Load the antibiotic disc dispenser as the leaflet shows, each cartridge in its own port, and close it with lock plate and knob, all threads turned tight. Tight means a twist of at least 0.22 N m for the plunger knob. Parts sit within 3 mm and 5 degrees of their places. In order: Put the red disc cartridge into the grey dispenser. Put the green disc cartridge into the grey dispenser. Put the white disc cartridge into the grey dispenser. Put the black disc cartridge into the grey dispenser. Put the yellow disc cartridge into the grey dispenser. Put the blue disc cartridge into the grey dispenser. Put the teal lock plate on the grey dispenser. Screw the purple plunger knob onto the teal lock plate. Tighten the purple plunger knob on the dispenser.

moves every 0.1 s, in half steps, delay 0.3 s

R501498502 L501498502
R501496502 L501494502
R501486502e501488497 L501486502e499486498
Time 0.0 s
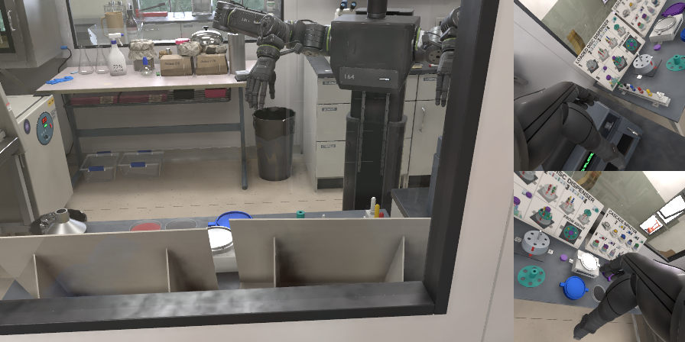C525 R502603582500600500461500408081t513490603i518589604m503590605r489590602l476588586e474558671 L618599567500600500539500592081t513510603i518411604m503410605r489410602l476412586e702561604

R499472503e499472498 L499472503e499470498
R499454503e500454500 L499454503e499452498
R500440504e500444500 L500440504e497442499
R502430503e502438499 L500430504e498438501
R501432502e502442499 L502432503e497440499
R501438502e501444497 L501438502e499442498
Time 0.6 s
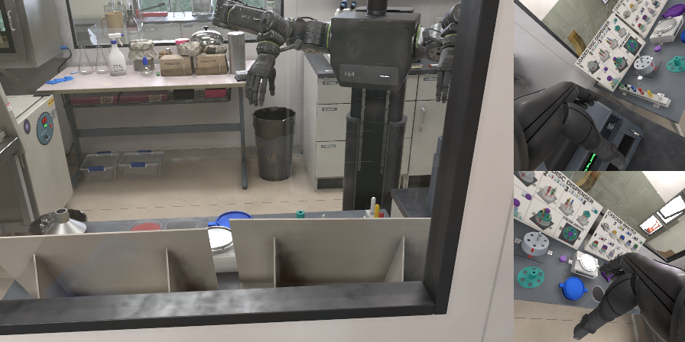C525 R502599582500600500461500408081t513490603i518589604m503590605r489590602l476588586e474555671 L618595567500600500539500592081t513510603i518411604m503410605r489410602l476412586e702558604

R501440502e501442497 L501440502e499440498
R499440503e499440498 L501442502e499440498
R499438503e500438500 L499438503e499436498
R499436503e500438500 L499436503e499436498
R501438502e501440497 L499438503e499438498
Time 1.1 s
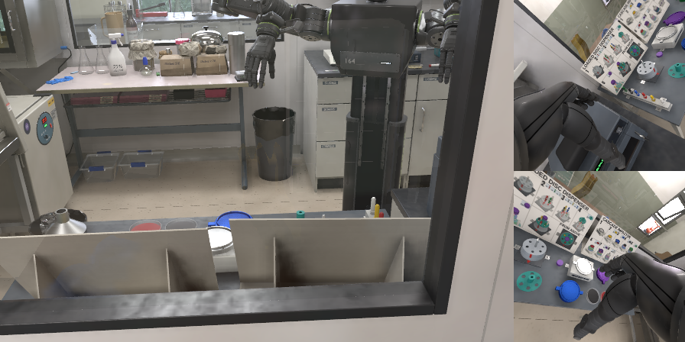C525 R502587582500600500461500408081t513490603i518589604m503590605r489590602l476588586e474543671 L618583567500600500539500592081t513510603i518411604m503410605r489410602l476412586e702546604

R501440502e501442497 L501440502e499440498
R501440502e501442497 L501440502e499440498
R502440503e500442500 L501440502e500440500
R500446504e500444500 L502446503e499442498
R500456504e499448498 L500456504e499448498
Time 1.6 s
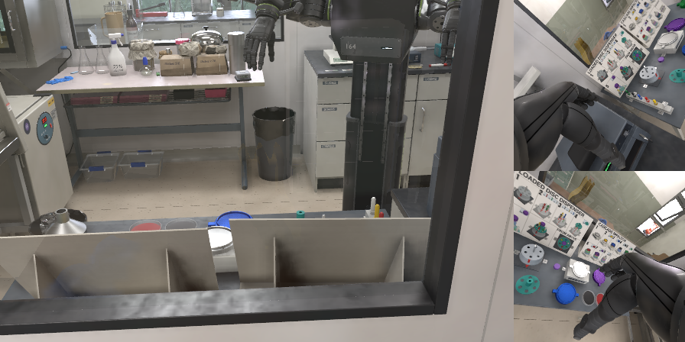C525 R502575582500600500461500408081t513490603i518589604m503590605r489590602l476588586e474531671 L618571567500600500539500592081t513510603i518411604m503410605r489410602l476412586e702534604

Le499462498
L499486503
hold
hold
R501496502
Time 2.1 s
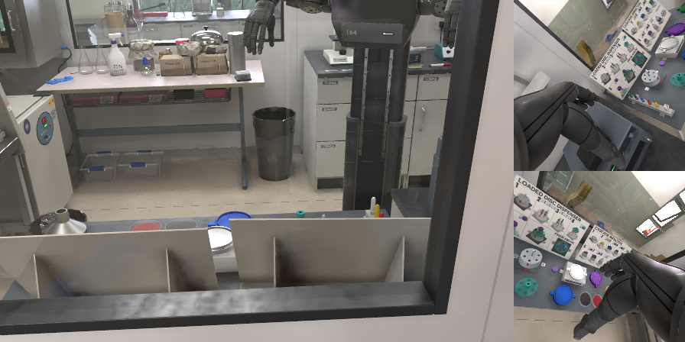C525 R502565582500600500461500408081t513490603i518589604m503590605r489590602l476588586e474521671 L618561567500600500539500592081t513510603i518411604m503410605r489410602l476412586e702524604

hold
hold
hold
B502497500
B506492500
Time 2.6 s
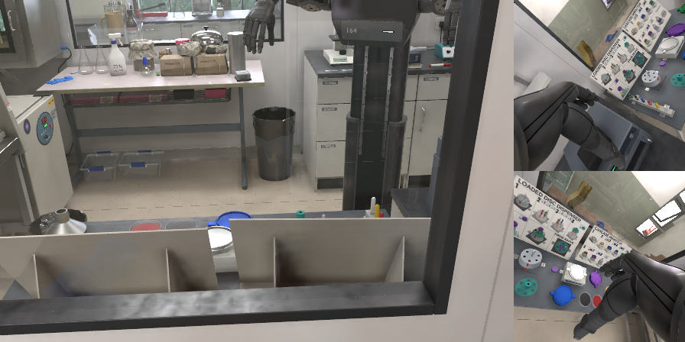C525 R502565582500600500461500408081t513490603i518589604m503590605r489590602l476588586e474520671 L618561567500600500539500592081t513510603i518411604m503410605r489410602l476412586e702523604

B511484500
B516476500
B521469500
B526463500
B530458500
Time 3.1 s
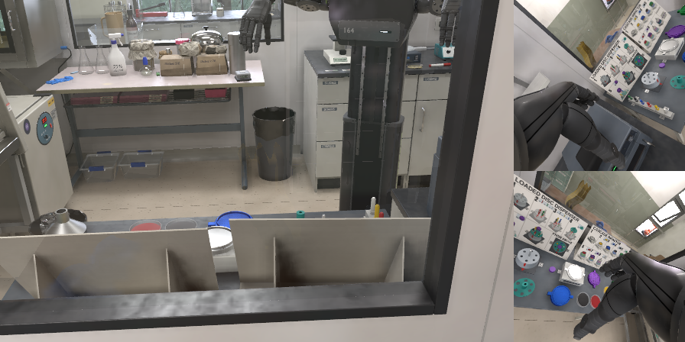C525 R498564581500600500461500408081t513490603i518589604m503590605r489590602l476588586e470520670 L614561566500600500539500592081t513510603i518411604m503410605r489410602l476412586e698523603

B533452500
B536448500
B538445501
B540442500
B541440500
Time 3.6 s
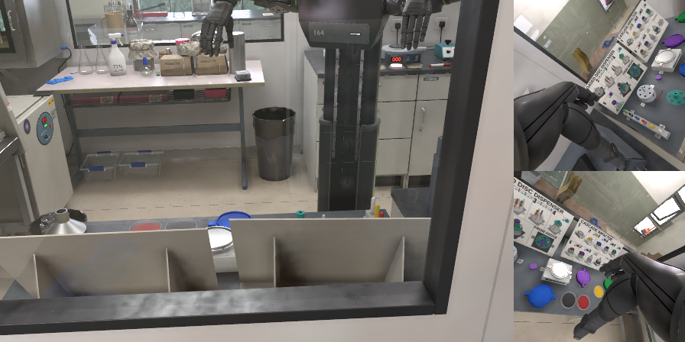C525 R472565576500600500461500408081t513490603i518589604m503590605r489590602l476588586e447520665 L588561561500600500539500592081t513510603i518411604m503410605r489410602l476412586e674523598

B542439500
B542440500
B541441500
B539443500
B537446501
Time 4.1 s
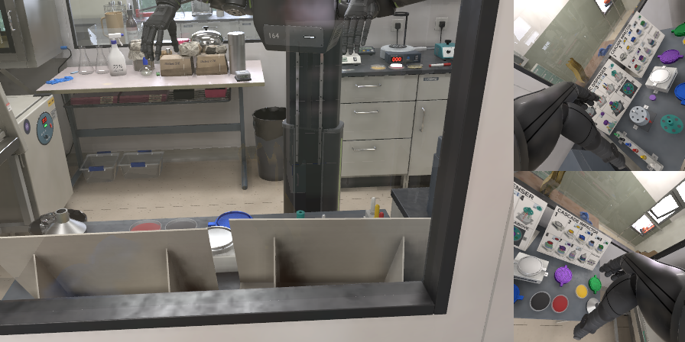C525 R435565568500600500461500408081t513490603i518589604m503590605r489590602l476588586e411520657 L551561553500600500539500592081t513510603i518411604m503410605r489410602l476412586e639523591

B534451500
B531456500
B527461500
B523466500
B519473500
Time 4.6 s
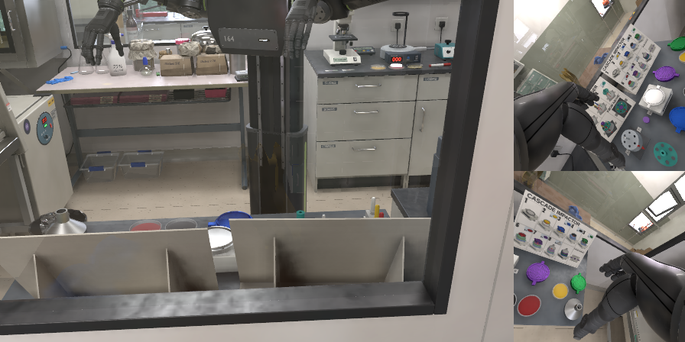C525 R401565561500600500461500408081t513490603i518589604m503590605r489590602l476588586e376520650 L517561547501600500539500592081t513510603i518411604m503410605r489410602l476412586e604523584

B514481500
B508488500
hold
hold
hold
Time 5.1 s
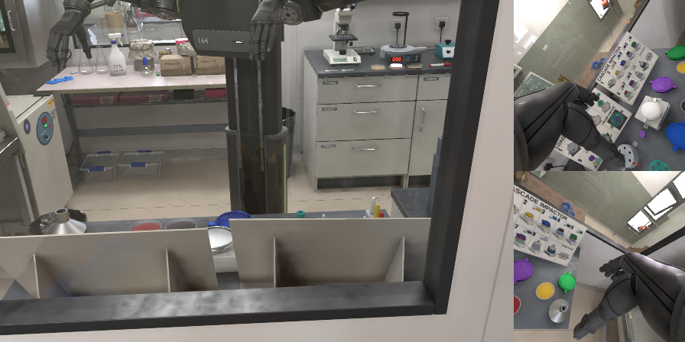C525 R383565557500600500461500408081t513490603i518589604m503590605r489590602l476588586e357520646 L499561543501600500539500592081t513510603i518411604m503410605r489410602l476412586e585523580

hold
hold
hold
hold
hold
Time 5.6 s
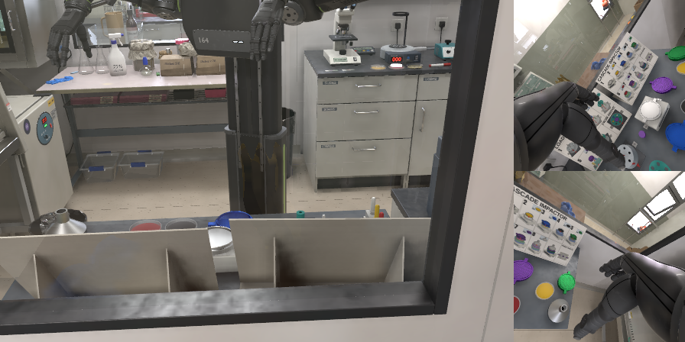C525 R384565558500600500461500408081t513490603i518589604m503590605r489590602l476588586e356520646 L500561543500600500539500592081t513510603i518411604m503410605r489410602l476412586e584523579

hold
hold
hold
hold
hold
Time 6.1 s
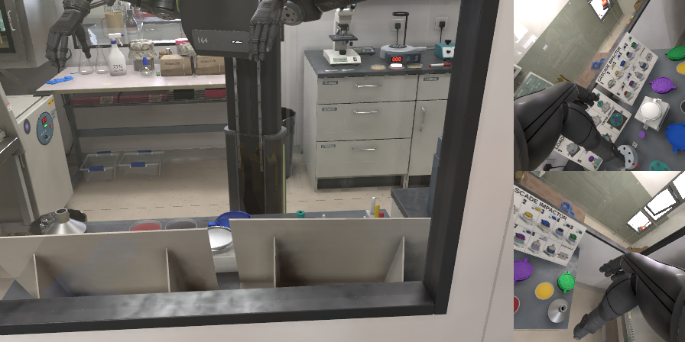C525 R384565558500600500461500408081t513490603i518589604m503590605r489590602l476588586e356520646 L500561543500600500539500592081t513510603i518411604m503410605r489410602l476412586e583523579

Li499500500m500507500r500502500
Li497500500m500525495r500521501l501508504
Li496500500m501544478r501546487l503534504
Li496500500m502543461r502550465l506552486
Lm501525464r502532455l505543464
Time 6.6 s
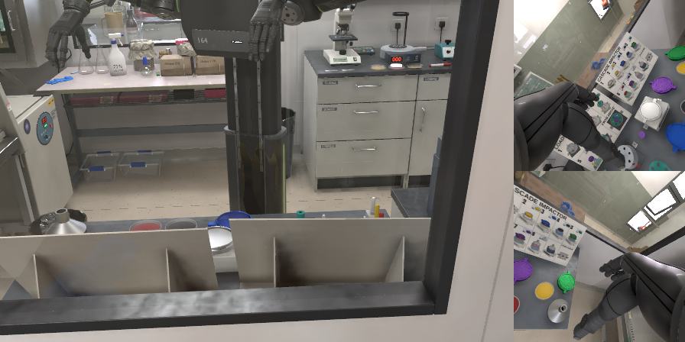C525 R384565557500600500461500408081t513490603i518589604m503590605r489590602l476588586e356520646 L499561543500600500539500592081t513510603i517411604m503415605r489412602l476412586e583523579

Lm501508480l503520464
Lm500501493
Lr500500496
Lm500500499
L499498503l501500498
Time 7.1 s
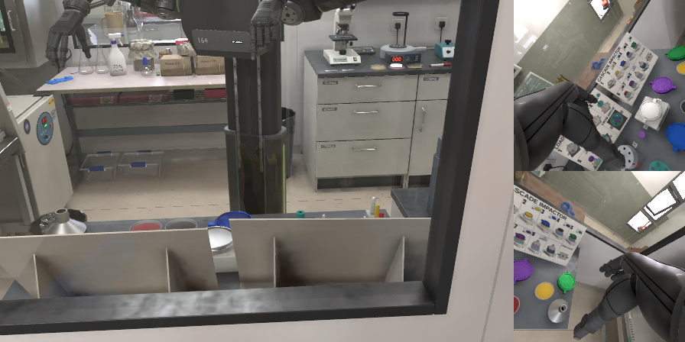C525 R384565557500600500461500408081t513490603i518589604m503590605r489590602l476588586e356520646 L500561543500600500539500592060t513511603i513412604m505463564r492466558l482468556e583523579

L497498499497502499500
L494496494495504498500
L489494488491506496500l500500499e487498485
L481492483488510495500e484498479
L474492478484512495500e478500473
L467490475481516495500e476502470
L459490473478518494500l500499499e469506462
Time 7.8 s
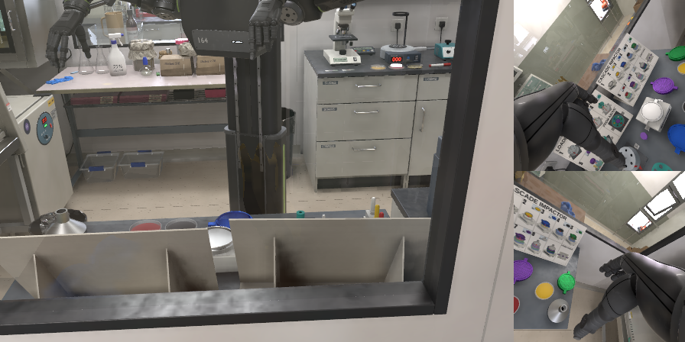C525 R384565557500600500461500408081t513490603i518589604m503590605r489590602l476588586e356520646 L499560542501600498541501591060t513511603i513412604m505463562r492467556l483468551e583522579

L451488470476520495500e466512457
L441488469475522496500e463518452
L434488468472524500500e457530448
L425490469472526504500e454538448
L420490469472528507500e452552447
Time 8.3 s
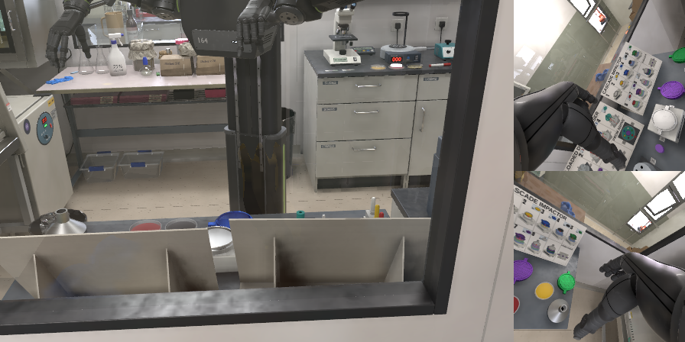C525 R384565557500600500461500408081t513490603i518589604m503590605r489590602l476588586e356520646 L492559536505599486550510586060t513511603i513412604m505463562r492466556l482467550e578523572

L416490469474526510500e449564446
L417490471474524515500e448582449
L422492468476520518500e449594455
Re499504498 L431496463477514524500e453610465
L448500456481506527500e454622476
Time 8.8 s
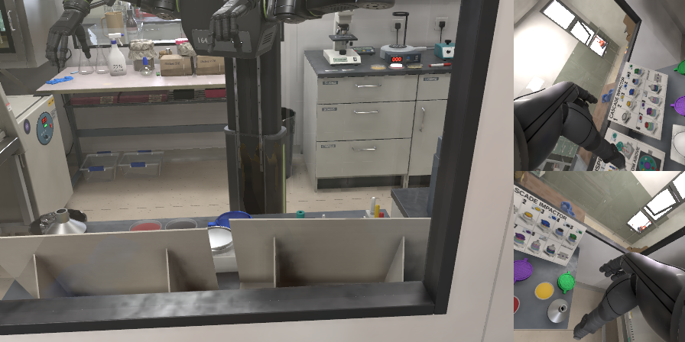C525 R384565557500600500461500408081t513490603i518589604m503590605r489590602l476588586e356520646 L477556529499595468564525573060t513511603i513412604m505463562r492466556l482467550e568530562

L466506448482498529500e459634489
L490516437486490528500e464644505
L518530426488480527500e473648522
L548548418493470525500e479652540
L580570411496460521500e488652560
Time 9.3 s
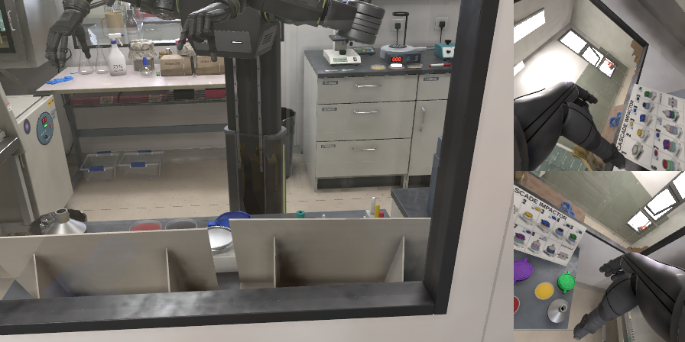C525 R384565557500600500461500408081t513490603i518589604m503590605r489590602l476588586e356520646 L463555521483588456565544562060t513511603i513412604m505463562r492466556l482467550e559550555

L613594411502452515500e495648576
L645616415505446509500e502640593
L674636429510440501500e505630605
L694654445520434503500e500622617
L708670465531430510500e489612623
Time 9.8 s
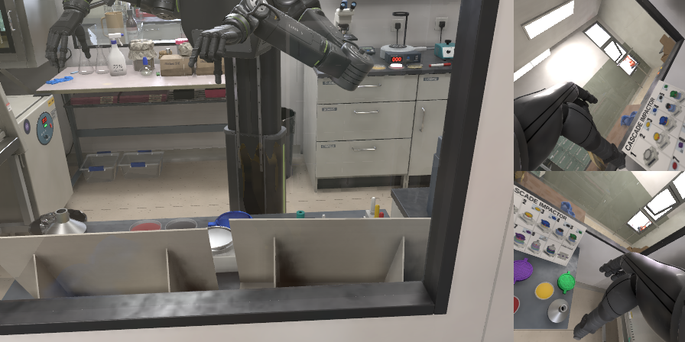C525 R384565557500600500461500408081t513490603i518589604m503590605r489590602l476588586e356520646 L472564504478583449544555571060t513511603i513412604m505463562r492466556l482467550e555578563

L716682492539428517500e483602629
L721694522543428519500e480588631
L723698553544430517500e480572631
L719694583544432512500e483558629
L710680606543436508500e486544621
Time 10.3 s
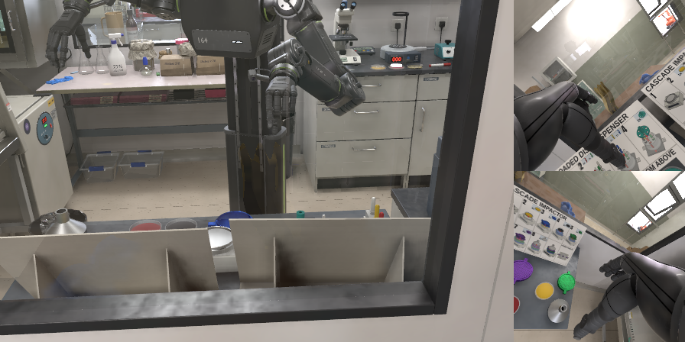C525 R384565557500600500461500408081t513490603i518589604m503590605r489590602l476588586e356520646 L508594493492589456507545589060t513511603i513412604m505463562r492466556l482467550e556602585

L694662623541440504500e487532611
L671640628538448502500e489520598
L647616626531454498500e491512586
L620592614526462497500e492508571
L590568594521470497500e494504554
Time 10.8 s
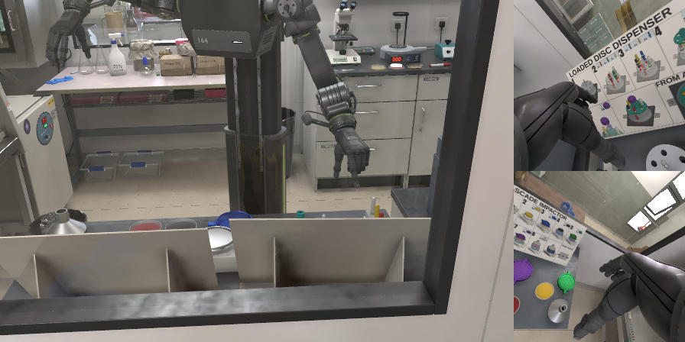C525 R384565558500600500461500408081t513490603i518589604m503590605r489590602l476588586e356520646 L550631508497598481464516592060t513511603i513412604m505463562r492466556l482467550e553613610

L562544568515480498500e495502535
L534524540
hold
L506504506502498499500
L501500502
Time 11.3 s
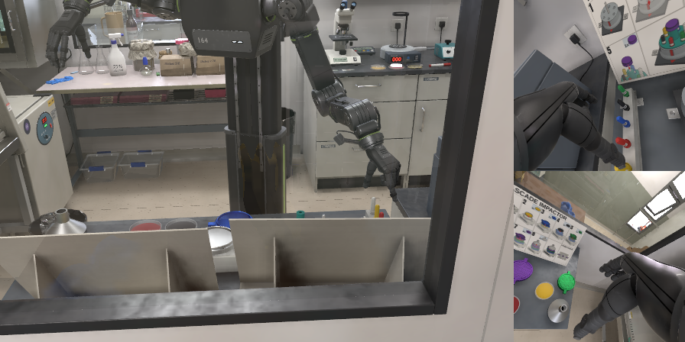C525 R384565558500600500461500408081t513490603i518589604m503590605r489590602l476588586e356520646 L574649530500600498442501581060t513511603i513412604m505463562r492466556l482467550e552615624

hold
hold
hold
hold
L501498502
L500496504
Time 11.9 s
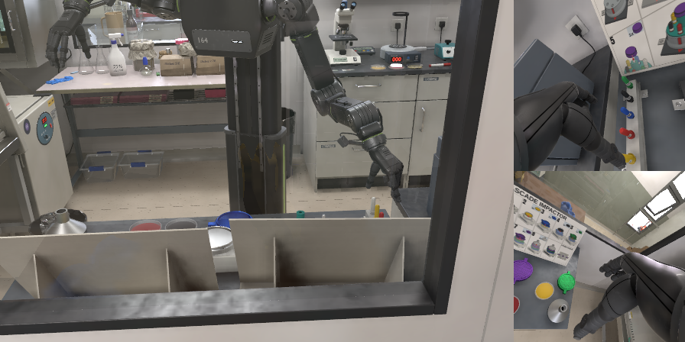C525 R384565557500600500461500408081t513490603i518589604m503590605r489590602l476588586e356520646 L575651532500600500440500580060t513511603i513412604m505463562r492466556l482467550e552615625

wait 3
L501502502i500501500
L500510500t500494501i500506501
L500518500t500489501i500511501
L501524502t500488501i500510500
L501524502t500487500
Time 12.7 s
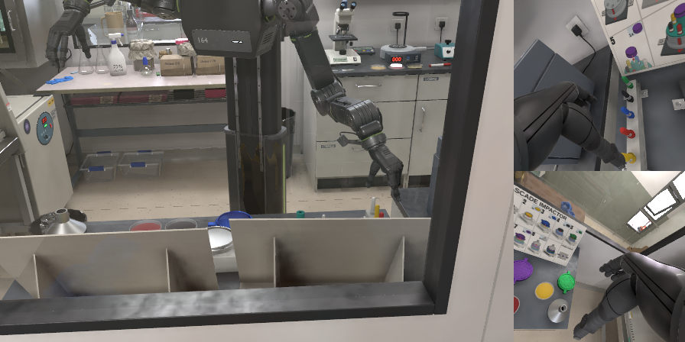C525 R384565557500600500461500408081t513490603i518589604m503590605r489590602l476588586e356520646 L575650532500600500440500580060t513511603i513413605m505463562r492466556l482467550e552615626

L501524502t500488500i500507499
L501522502t500488500i500509500
L501520502t500489500i500511500
L501520502t500490500i500512500
L499520503t500492500i500506500
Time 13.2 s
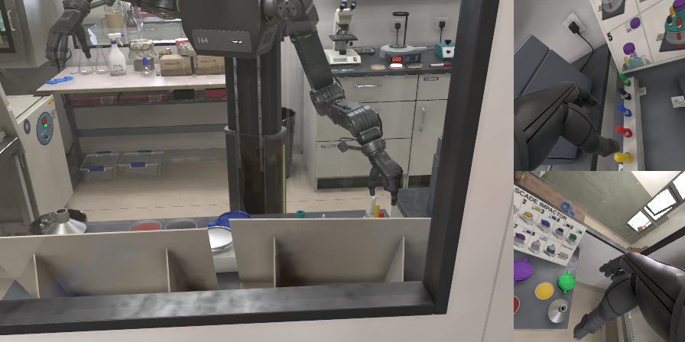C525 R384565557500600500461500408081t513490603i518589604m503590605r489590602l476588586e356520646 L575655532500600500440500580035t513493605i513428606m505463562r492466556l482467550e551615626

L499520503t500498500i500506500
L499520503t500497500
L501520502t500497499i500506499
L501520502t500489497i501512496m500500498r500500498l500500499
L501522502t500499500i500502500m500501500r500499500l500501500
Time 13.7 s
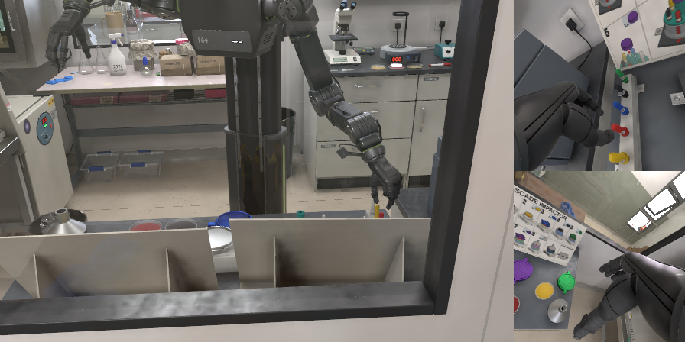C525 R384565557500600500461500408081t513490603i518589604m503590605r489590602l476588586e356520646 L575659532500600500440500580015t513480605i513442606m505463562r492466556l482467550e550616626

L501522502t500501501i500496501m500500501l500500501
L501520502m500500501r500500501l500500501
L501518502
L499516503
L501514502
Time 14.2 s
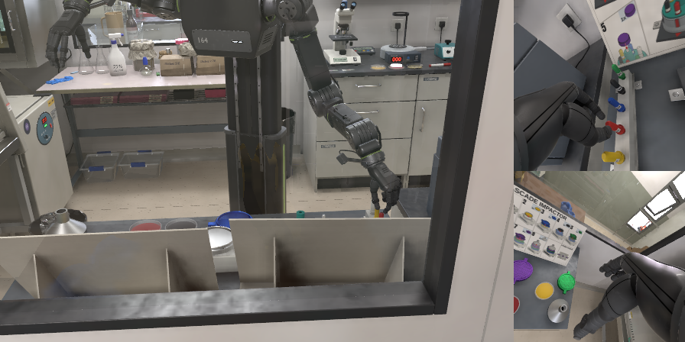C525 R384565557500600500461500408081t513490603i518589604m503590605r489590602l476588586e356520646 L575663532500600500440500580007t513476604i513448605m505464562r492466555l482468550e549616625

L501512502
hold
hold
hold
hold
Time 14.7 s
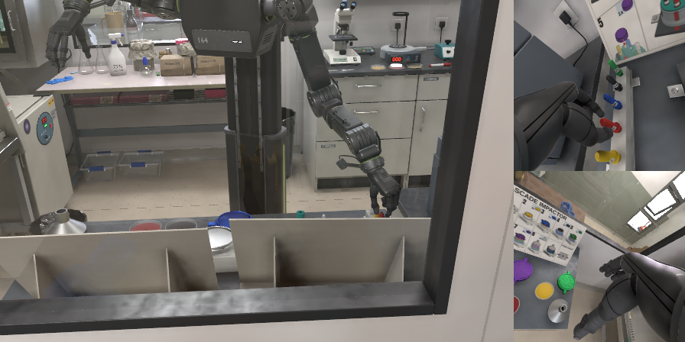C525 R384565557500600500461500408081t513490603i518589604m503590605r489590602l476588586e356520646 L576667532500600500440500580010t513477605i513445605m505463562r492466556l482467550e549616625

L499502503t500494500i500505500
L499504503
Lt500494500i500505500
Lt500495500i500506500
Lt500499500i500502500
L500498504t500495498i501506498m500500499r500500499l500500499
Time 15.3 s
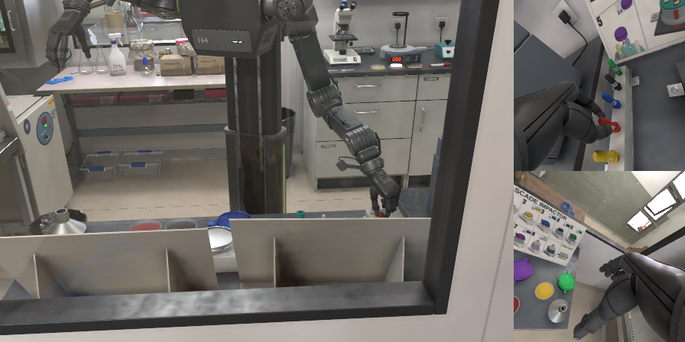C525 R384565557500600500461500408081t513490603i518589604m503590605r489590602l476588586e356520646 L575667532500600500440500580003t513472605i513449606m505463562r492466556l482467550e548616625

L500490504t501490496i502510496m500500497r500500497l501500498
L499478503t501487495i502511495
L501462502m500500497l501500498
L497450499t501487496i502512496m500500497r500500498l501500498
L479448496t501488496r500500498
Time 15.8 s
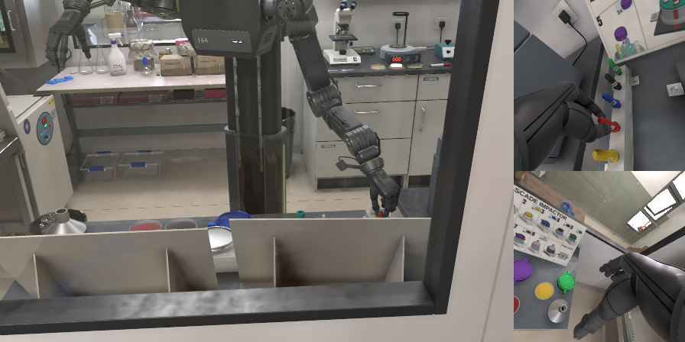C525 R384565557500600500461500408081t513490603i518589604m503590605r489590602l476588586e356520646 L575667533500600500440500580001t513471604i514451605m505463561r492466554l482467549e548616625

L456450491m500500497r500500498l500500498
L426452482e475508484
L403454475m500500498r500500498l500500498e478508478
L386454470m500500498r500500498e479508471
L381458469e468508463
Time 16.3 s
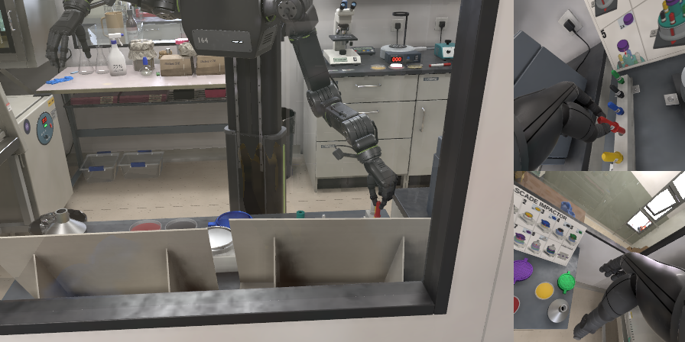C525 R384565558500600500461500408081t513490603i518589604m503590605r489590602l476588586e356520646 L572658532500600500440500580000t512470604i514451606m505463556r492466551l483467546e548616625

L377462469t502488496m500499498r500499498l500499499e454510459
L379470470
L390486473
L408502476
L438518484r499499499l500499499
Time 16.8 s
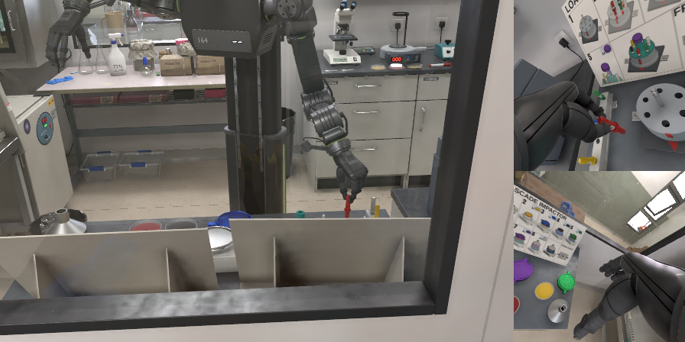C525 R384565557500600500461500408081t513490603i518589604m503590605r489590602l476588586e356520646 L549650525500600500440500580001t513470604i514451606m505462554r492466548l482467544e543618620

L466524492
L486520496
L496512500
L498504501498500501500
L501502502
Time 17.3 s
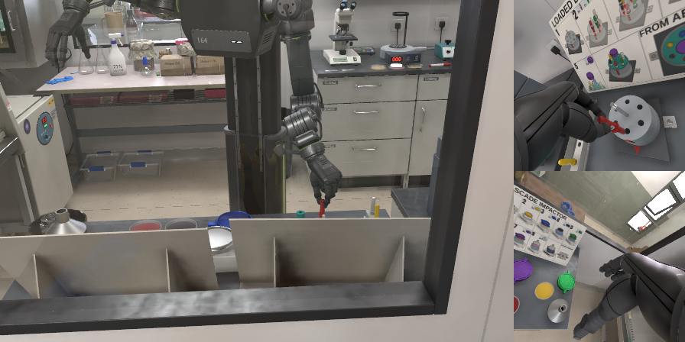C525 R384565557500600500461500408081t513490603i518589604m503590605r489590602l476588586e356520646 L535651521500600500440500580001t513470604i514451606m505462553r491465547l482465543e533619615

L501500502
hold
hold
hold
hold
L503500501
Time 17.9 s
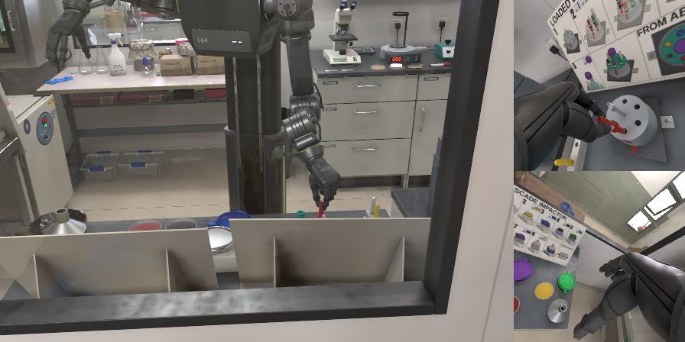C525 R384565557500600500461500408081t513490603i518589604m503590605r489590602l476588586e356520646 L534653521500600500440500580001t513470604i514451606m505462553r491465547l482465543e533619615

Lt503489496r500499500
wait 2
L501502502497500495500
L501506502493500492500
L500508504493500492500
L500508504
L502510503
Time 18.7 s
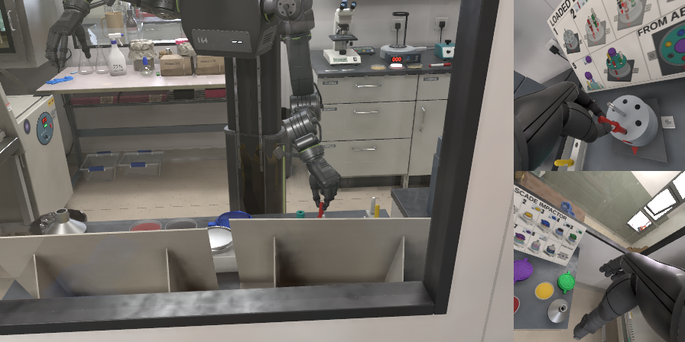C525 R384565557500600500461500408081t513490603i518589604m503590605r489590602l476588586e356520646 L535653521500600499440501580001t514470604i514451606m505462553r491464547l482465543e533619615

L501512502
L501516502
L501520502
L501526502
L501532502
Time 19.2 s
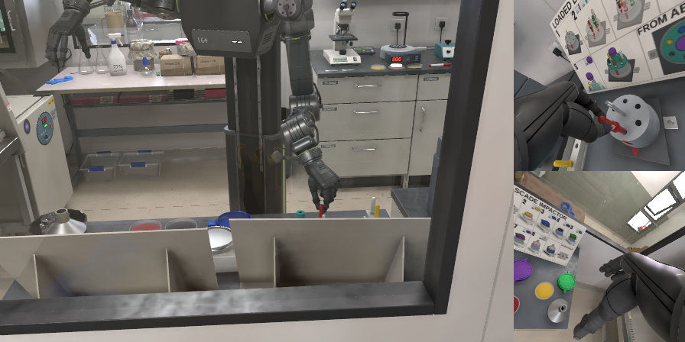C525 R384565558500600500461500408081t513490603i518589604m503590605r489590602l476588586e356520646 L535655521504600497440505580001t514470604i514451606m505462553r491464547l482465543e533619616

L501530502e508500498
L501528502e514498497
L503518501e516498496
hold
Lt500489497
